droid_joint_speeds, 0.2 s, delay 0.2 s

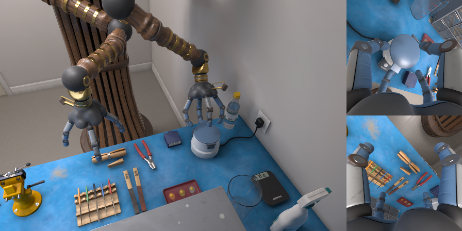R joints -62 66 86 100 -67 -97 -125, 672 -101 177, 0 0 -100, 0 100 0, 195, tips 0 -110 179, 109 0 179, 0 109 179, -109 0 179. L joints -24 95 131 115 -32 -70 54, 713 373 138, 66 -12 -74, 73 -13 67, 112, tips 0 66 179, 65 0 179, 0 -65 179, -65 0 179. Torso joints 503. Camera 1342 -27 920, -65 25 -72, 34 94 2

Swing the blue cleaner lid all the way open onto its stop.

[0.00, 0.00, 0.00, 0.00, 0.00, 0.00, 0.00, 0.00, 0.000, 0.000, 0.000, 0.000, 0.000, 0.000, 0.000, 0.000, 0.000, 0.000, 0.000, 0.000, -0.04, 0.13, -0.10, 0.04, -0.20, 0.08, 0.11, 0.43, 0.000, 0.000, 0.000, 0.000, 0.000, 0.000, 0.000, 0.000, 0.000, 0.000, 0.000, 0.000, 0.000]
